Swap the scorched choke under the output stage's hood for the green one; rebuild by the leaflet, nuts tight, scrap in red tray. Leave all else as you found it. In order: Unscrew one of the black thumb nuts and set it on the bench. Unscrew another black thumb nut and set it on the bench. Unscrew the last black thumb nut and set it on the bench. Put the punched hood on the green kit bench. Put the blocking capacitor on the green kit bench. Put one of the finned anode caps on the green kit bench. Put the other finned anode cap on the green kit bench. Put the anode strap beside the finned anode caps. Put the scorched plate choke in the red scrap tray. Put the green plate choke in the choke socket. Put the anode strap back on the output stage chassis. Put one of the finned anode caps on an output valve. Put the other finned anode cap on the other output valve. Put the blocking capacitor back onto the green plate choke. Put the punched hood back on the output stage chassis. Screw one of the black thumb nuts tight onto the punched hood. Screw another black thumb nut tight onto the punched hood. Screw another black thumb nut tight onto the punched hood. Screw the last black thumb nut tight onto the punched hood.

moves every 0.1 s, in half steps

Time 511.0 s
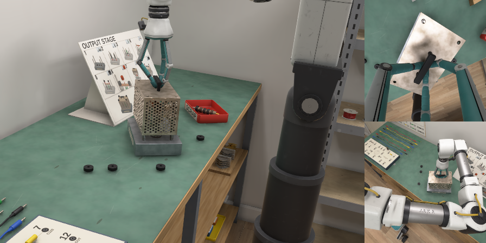C521 R487590564506600499598494521000t500494696i505501697m498502697e563511603

R500498497
R500500497
R500502497501502502500
R502506496
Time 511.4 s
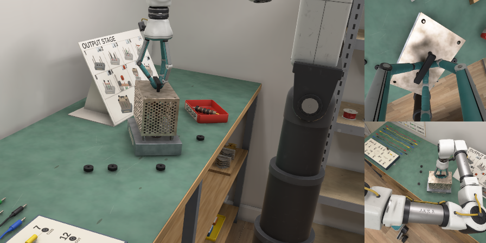C521 R487591564506600499598494519000t500494696i505501697m498502697e563511603

R502508496
R503508497
R503508497
R502506499
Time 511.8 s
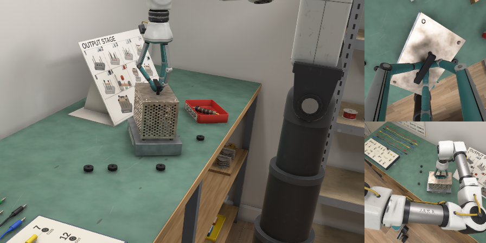C521 R487593564506600500598494519000t500494696i505501697m498502697e563512603

R500506497
R500506497
R502504496500500500500
hold
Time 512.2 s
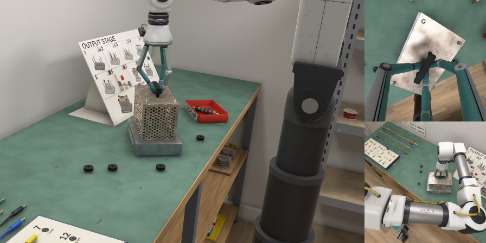C521 R487595564506600499598494519000t500494696i505501697m498502697e563513602

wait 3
R502498496t500517493i476488488m523485487
R502498496501500502500t500502498i492498496m506495496
R502498496500498503500t500485503i511509502m486507502
R502496496501498504500t500479503i518513503m479511503
